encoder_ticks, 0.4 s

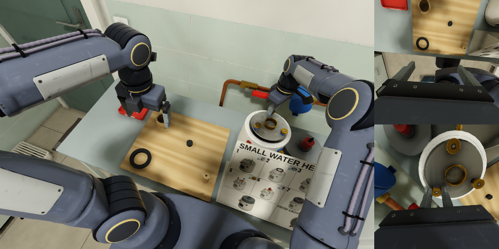R joints -13 57 -11 60 -11 66 135, 618 -146 205, 0 0 -100, -84 55 0, 23. L joints -37 -10 -22 116 -23 80 21, 301 238 383, 0 0 -100, 0 -100 0, 110. Torso joints 589. Base. Head 20 56. Camera 40 25 811, 53 19 -83, 34 -94 0
1899,2697,1920,2731,1919,2803,3582,23,1622,1932,1798,3368,1781,2960,2291,110,589,0,0,2048,2273,2681

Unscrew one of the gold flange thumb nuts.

1923,2693,1968,2734,1875,2806,3397,11,1622,1932,1798,3368,1781,2960,2292,110,589,0,0,2048,2271,2680
